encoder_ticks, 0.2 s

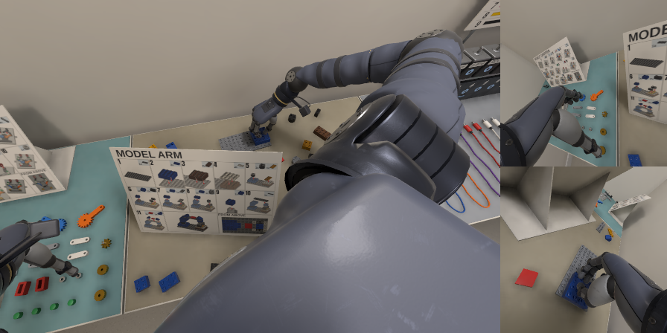R joints 17 81 -52 91 126 -42 -87, 389 -429 62, 0 0 -100, 44 90 0, 7, tips 17 41 120, 23 64 123, 6 62 122, -10 40 64, -21 39 58. L joints 17 25 -21 144 16 -115 36, 404 177 249, 0 0 -100, -100 0 0, 96, tips 15 12 123, 21 -106 124, 4 -106 125, -13 -107 122, -28 -104 102. Torso joints 834. Base. Head -46 62. Camera 95 -47 687, 32 -34 -88, -72 -69 0
2238,2971,1460,3078,3480,1565,1062,7,17,41,120,23,64,123,6,62,122,-10,40,64,-21,39,58,2246,2337,1806,3685,2234,743,2462,96,15,12,123,21,-106,124,4,-106,125,-13,-107,122,-28,-104,102,834,0,0,2048,1520,2751

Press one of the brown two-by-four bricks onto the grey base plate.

2191,3009,1472,3045,3574,1525,927,31,15,22,124,24,75,125,6,74,125,-10,40,65,-21,39,59,2247,2336,1804,3685,2232,742,2463,96,15,12,123,21,-106,124,4,-106,125,-13,-107,122,-28,-104,102,834,0,0,2048,1520,2751
